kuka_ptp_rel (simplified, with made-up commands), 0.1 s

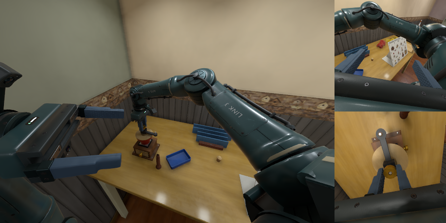R joints 102 8 -129 51 -56 70 167, 608 -112 197, 2 1 -100, -72 70 -1, 28. L joints 40 -8 -6 133 87 -105 172, 289 -14 468, -14 -97 -22, -99 15 -2, 110. Torso joints 464. Base. Camera 110 -36 612, 77 -34 -54, -41 -91 0

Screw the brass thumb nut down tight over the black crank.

R: PTP_REL {A1 -0.08, A2 -0.49, A3 -0.10, A4 -0.46, A5 0.05, A6 0.46, A7 0.41}
R: GRIP(42.5)
